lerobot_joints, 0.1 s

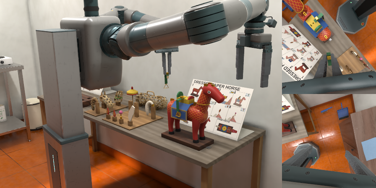R joints 34 101 -23 115 -77 96 -143, 383 -578 1173, 0 0 -100, -29 -96 0, 128. L joints 105 30 -106 110 -82 77 -39, 559 111 1078, 2 0 -100, -90 44 -2, 15. Torso joints 799. Base. Camera -555 -1248 1427, 54 80 -26, 82 -57 -4
{"right_j1.pos": 34.3, "right_j2.pos": 101.4, "right_j3.pos": -23.5, "right_j4.pos": 115.2, "right_j5.pos": -76.8, "right_j6.pos": 95.9, "right_j7.pos": -142.6, "right_grip.pos": 100, "left_j1.pos": 104.8, "left_j2.pos": 30.2, "left_j3.pos": -106.1, "left_j4.pos": 110.3, "left_j5.pos": -82.0, "left_j6.pos": 77.3, "left_j7.pos": -38.8, "left_grip.pos": 12, "t1.pos": 799.2, "forward.pos": 0.0, "left.pos": 0.0, "turn_left.pos": 0.0}

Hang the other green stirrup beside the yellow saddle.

{"right_j1.pos": 34.3, "right_j2.pos": 101.4, "right_j3.pos": -23.5, "right_j4.pos": 115.2, "right_j5.pos": -76.7, "right_j6.pos": 95.9, "right_j7.pos": -142.5, "right_grip.pos": 100, "left_j1.pos": 104.3, "left_j2.pos": 26.0, "left_j3.pos": -104.2, "left_j4.pos": 107.6, "left_j5.pos": -81.0, "left_j6.pos": 78.3, "left_j7.pos": -48.6, "left_grip.pos": 9, "t1.pos": 799.1, "forward.pos": 0.1, "left.pos": 0.0, "turn_left.pos": 0.0}
